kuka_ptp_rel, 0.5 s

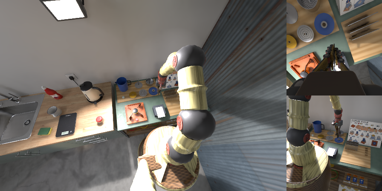R joints 4 19 38 91 -2 31 12, 574 -44 1041, 0 -2 -100, -25 -97 1, 3. Torso joints 424. Base. Camera 47 183 1899, 50 -6 -87, -11 -99 0

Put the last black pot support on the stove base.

PTP_REL {A1 -11.63, A2 -3.11, A3 1.10, A4 3.71, A5 0.04, A6 -1.50, A7 -9.11}
GRIP(0.0)
